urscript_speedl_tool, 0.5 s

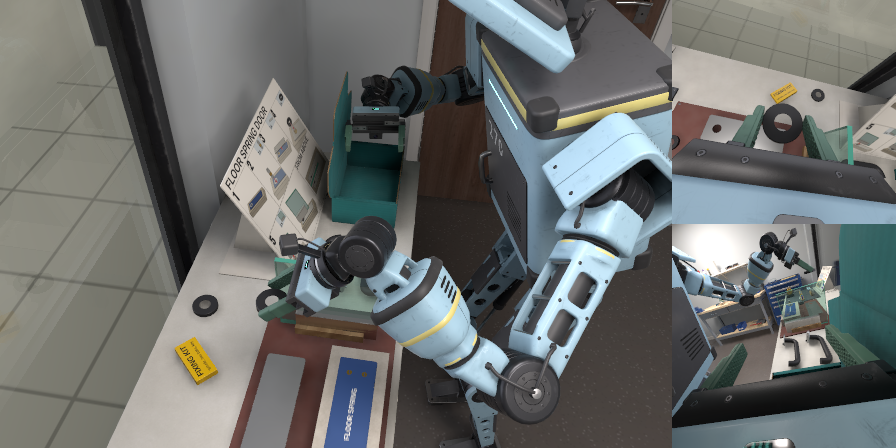R 91 775 1078, -9 7 -99, -99 6 9, 110. L -101 728 589, -71 69 10, 15 1 99, 53. Base. Camera 972, 0 69 72, 100 0 0

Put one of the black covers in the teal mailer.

speedl(in_tool([0.000, 0.000, 0.000, 0.00, 0.00, 0.00]), a=5) # right
rq_move(0) # right
speedl(in_tool([0.024, 0.064, -0.093, -0.14, 0.01, 0.13]), a=5) # left
rq_move(156) # left
set_base([0.000, 0.000, 0.000])
